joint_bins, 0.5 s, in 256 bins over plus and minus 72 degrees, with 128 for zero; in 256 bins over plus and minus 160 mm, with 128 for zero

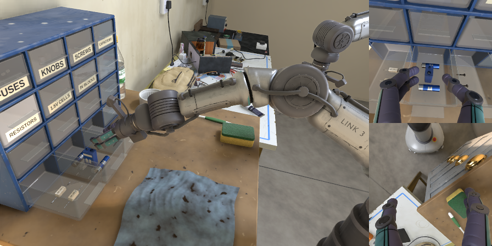R joints 148 -5 56 87 -24 -72 -29, 273 44 149, 0 0 -100, 0 100 0, 83, tips 0 -50 96, 8 49 97, -8 49 97. L joints 122 20 -40 59 71 -17 39, 480 516 108, 67 47 -57, 57 -82 0, 30, tips 0 21 96, 8 -20 97, -8 -20 97. Torso joints 284. Camera 60 675 446, 60 -57 -56, -64 -76 9

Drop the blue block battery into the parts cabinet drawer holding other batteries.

128 128 128 128 128 128 128 255 128 128 128 128 128 128 128 128 128 160 123 135 165 137 142 99 217 128 142 128 128 114 127 128 114 127 128
